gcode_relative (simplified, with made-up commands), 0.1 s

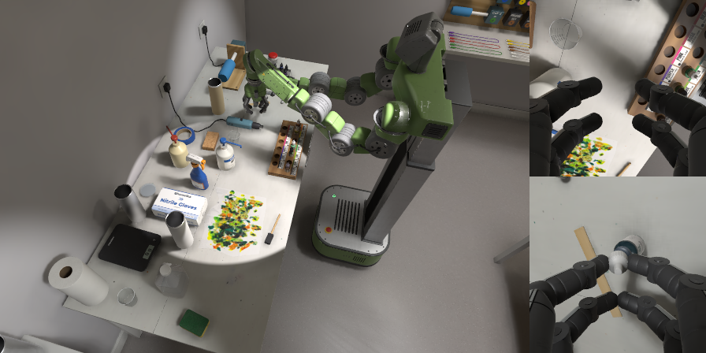R 675 -252 68, -1 -37 -93, -4 93 -37, 12, tips 18 -13 147, 18 15 147, -18 6 143, -18 -7 143. L 627 20 281, -1 -1 -100, -93 -37 1, 28, tips 18 22 147, 18 -22 147, -18 -22 146, -18 22 146. Base. Camera 319 1092 1328, 14 -56 -82, -97 -25 1

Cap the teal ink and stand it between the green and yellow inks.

T1 G91 G1 X-0.5 Y-1.4 Z0.3 A3.0 B0.1 C0.0 S0.0
